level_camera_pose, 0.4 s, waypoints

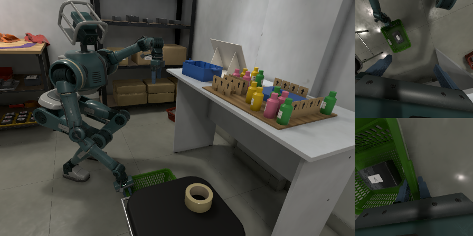R -238 1026 1004, 20 97 10, -89 23 -40, 23. L -103 355 1280, 0 100 0, 18 0 98, 110. Base. Camera 1119, 3 43 90, 100 -7 0
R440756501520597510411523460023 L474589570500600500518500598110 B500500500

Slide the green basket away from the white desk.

R406756484521597510411523460000
